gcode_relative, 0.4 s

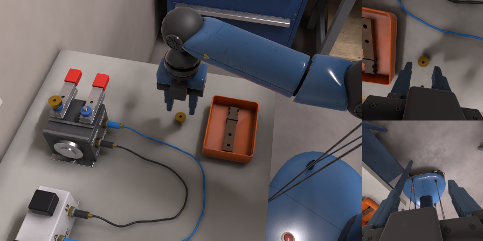R 528 -64 196, 0 0 -100, 0 -100 0, 94. L 459 296 58, 0 -1 -100, 90 43 0, 40. Base. Camera 173 690 721, 33 -45 -83, -79 -61 2

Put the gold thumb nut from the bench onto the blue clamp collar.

T2 G91 G1 X0.5 Y0.1 Z-12.4
